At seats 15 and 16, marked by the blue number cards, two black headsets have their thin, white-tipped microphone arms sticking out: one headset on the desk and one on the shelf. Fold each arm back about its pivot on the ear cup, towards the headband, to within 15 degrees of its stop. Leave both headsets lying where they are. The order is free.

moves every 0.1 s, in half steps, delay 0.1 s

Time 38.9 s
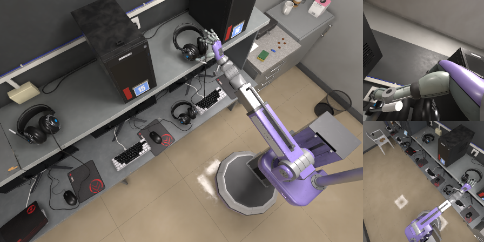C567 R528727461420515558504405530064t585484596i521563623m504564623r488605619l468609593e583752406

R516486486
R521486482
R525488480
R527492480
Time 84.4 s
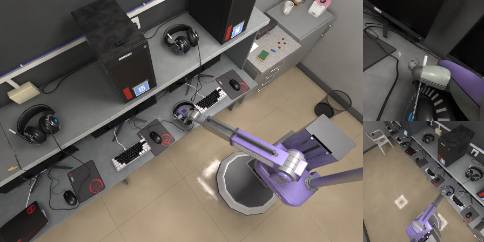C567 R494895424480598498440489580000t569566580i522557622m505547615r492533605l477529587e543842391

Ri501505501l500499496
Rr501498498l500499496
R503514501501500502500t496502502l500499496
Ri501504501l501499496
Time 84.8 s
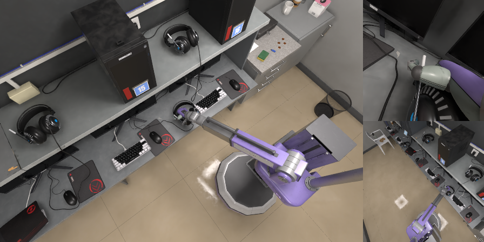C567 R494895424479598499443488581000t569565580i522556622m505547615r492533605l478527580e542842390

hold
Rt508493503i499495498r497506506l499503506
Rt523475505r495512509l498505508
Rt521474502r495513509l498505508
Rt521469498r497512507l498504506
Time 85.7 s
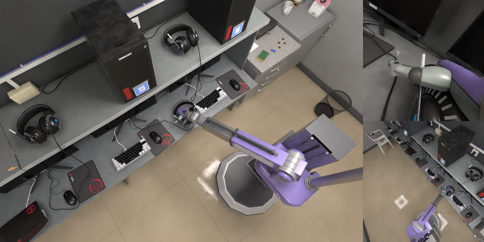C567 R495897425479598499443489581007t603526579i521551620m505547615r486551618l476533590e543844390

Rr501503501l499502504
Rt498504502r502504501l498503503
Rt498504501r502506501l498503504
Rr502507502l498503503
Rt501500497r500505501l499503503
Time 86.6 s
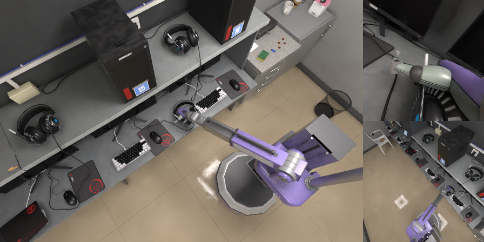C567 R494897425479598500443488581001t601532576i521550620m505547615r487558621l472542601e543844390

R488444513512500521500r501498499l498503502
R487432511516500526500i500499499r501501500
R486426509518500532500l499503502
R492422503521500535500
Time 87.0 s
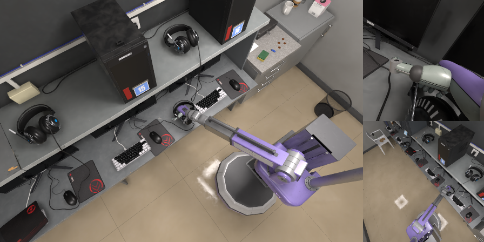C567 R492886428466594507445474580001t601532576i520549619m505547615r487554619l470545603e546840390

R500424500520502533500l499503502
R503436497516500526500l498504502
R503454497512500521500r500501500l498505502
R504472499507500512500l497507502
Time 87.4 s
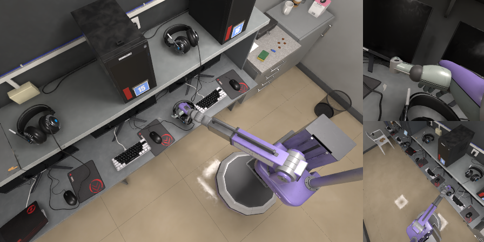C567 R490871429447583519453453575001t601532576i521549618m505547615r487555619l469549606e551837386

hold
hold
hold
hold
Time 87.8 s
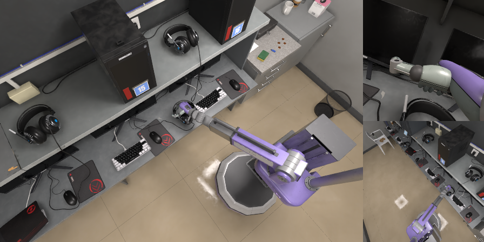C567 R490868429442579520455449574001t601532576i521549618m505547615r487556619l466556607e553836385

R502488499500500500500t497498505i500506502m500506503r500505501l501506501
R504474499t478487526i500532504m499534507r500528500l506527499
R509450495t452481539i500535504m500533507l505528498
R517430489499498498500t425479536i500530501m500530503r501520499l505521497
R529422481t437483520i500518499m500520500r501516499l502514496
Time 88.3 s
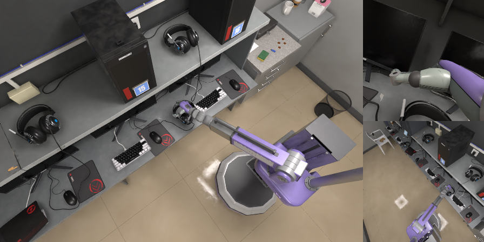C567 R491863428443579521456449574041t579519602i521575623m504574623r487578620l470579607e554832385

R541428472t463487506i500513498m500516500r500515500l502509497
R554438466t487488500i500511498m500513500r500514500l501509497
R557446464t496488499i500510497m500511500r500512500l501508496
R550462467t498491500i500507498m500508500r500509499l500508496
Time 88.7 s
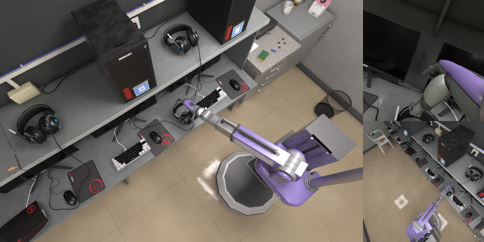C567 R499848424443580520455449573082t517499622i521596621m504597623r487597620l472593603e562819380

R537474474m500505500l499506497
R521488486t500498500
R509496495
hold
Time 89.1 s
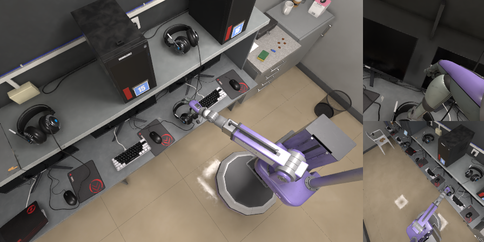C567 R507842419443580520455449573093t515490622i521603619m504605623r487606619l472601599e570814375

R499500498
hold
hold
hold
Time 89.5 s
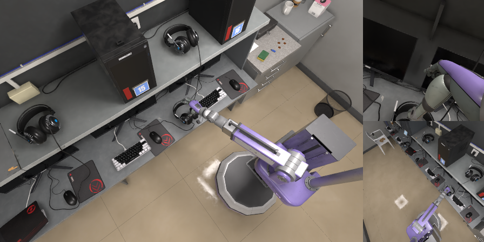C567 R507842419443580520455449573093t515490622i521603619m504605623r487606619l471602598e570814375

hold
hold
hold
hold
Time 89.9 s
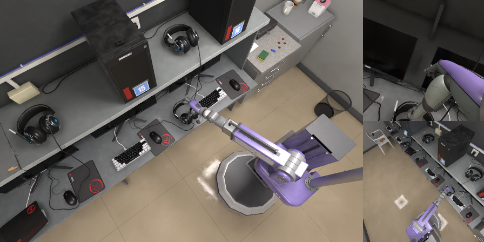C567 R507842419443580520455449573093t515490622i521603619m504605623r487606619l471602598e570814375

done
